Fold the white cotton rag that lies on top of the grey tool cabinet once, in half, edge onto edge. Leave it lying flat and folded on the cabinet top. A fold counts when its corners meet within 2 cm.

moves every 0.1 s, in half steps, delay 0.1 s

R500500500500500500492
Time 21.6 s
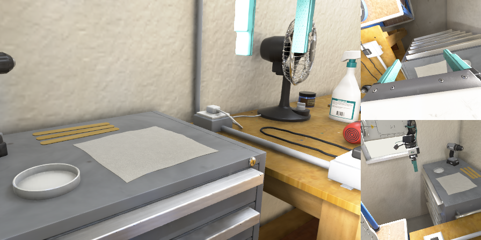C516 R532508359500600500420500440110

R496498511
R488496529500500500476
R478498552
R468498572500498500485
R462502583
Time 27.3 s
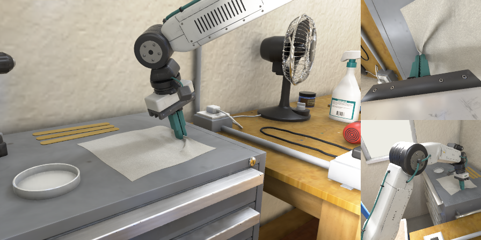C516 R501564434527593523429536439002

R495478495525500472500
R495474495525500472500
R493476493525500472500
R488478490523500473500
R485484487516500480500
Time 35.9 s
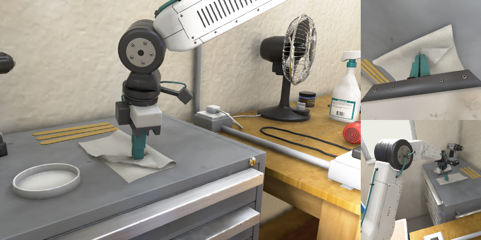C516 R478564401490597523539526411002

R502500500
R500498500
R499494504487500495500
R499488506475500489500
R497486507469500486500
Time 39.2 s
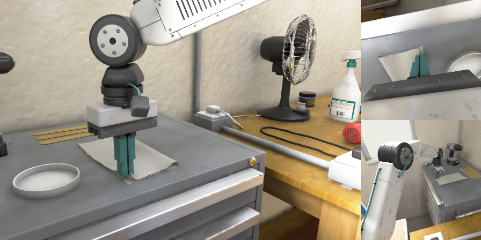C516 R476563379500600500424500435002

R500498500
R500490500
R500480500
R501464504
R502446510500500500535
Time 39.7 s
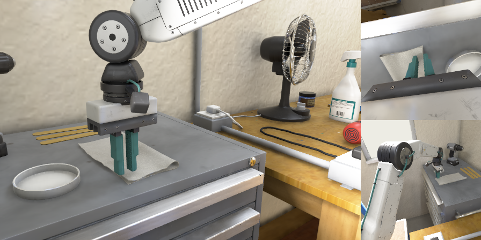C516 R476561379500600500424500435015

R505426524
R504416538500500500540
R502412551500500500540
R501416555500500500540
R501432553500500500540
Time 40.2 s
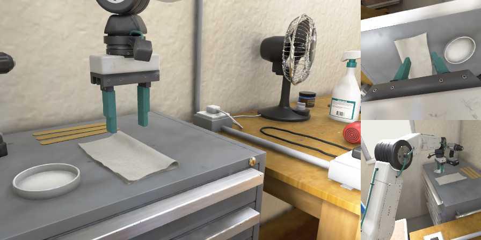C516 R477541387500600500424500435055

R501452543500500500526
R499474527
hold
hold
hold
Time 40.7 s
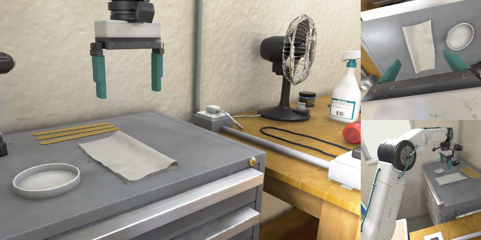C516 R477530396500600500424500435110

hold
hold
hold
hold
hold
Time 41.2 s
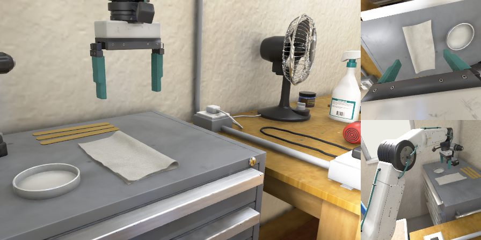C516 R477530396500600500424500435110

hold
hold
hold
hold
hold
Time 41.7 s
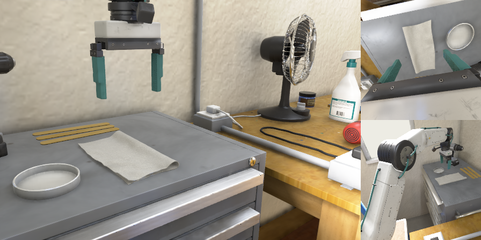C516 R477530396500600500424500435110

done
